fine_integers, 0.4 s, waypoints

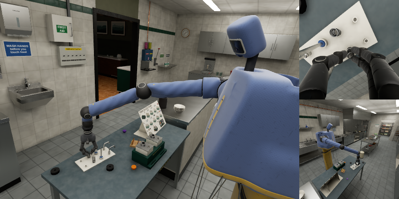R 985 -38 58, 0 0 -100, 85 52 0, 9, tips 0 -16 176, 15 15 177, -15 17 178. Base. Camera 250 842 921, 28 -90 -34, -94 -32 8
98461,-3777,5836,15393,27381,-15,928,0,-1565,17605,1517,1509,17723,-1517,1717,17794,0,0,0

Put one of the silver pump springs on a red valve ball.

98503,-3733,7365,15396,27382,-18,0,0,-652,17262,1517,952,17495,-1517,768,17494,-1,-2,-1
